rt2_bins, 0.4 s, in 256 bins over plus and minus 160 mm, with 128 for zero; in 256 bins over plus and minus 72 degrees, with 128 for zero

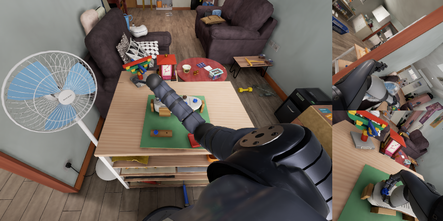R 615 -377 896, 0 1 -100, 60 -80 -1, 17, tips 14 31 125, 24 63 125, 6 63 125, -10 43 56, -22 42 51. L 458 420 1292, 52 -84 13, -85 -52 3, 96, tips 15 12 123, 21 -106 124, 4 -106 125, -13 -107 122, -28 -104 102. Base. Head -37 49. Camera 112 -46 1467, 53 -40 -75, -60 -80 0

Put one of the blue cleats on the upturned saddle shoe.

0 128 127 128 128 128 47 248 128 128 128 128 128 128 128 128 128 128 128 128 128 128 128 128 128 128 128 128 128 0 128 128 128 128 128 128 128 128 128 128 128 128 128 128 128 128 128 128 128 128
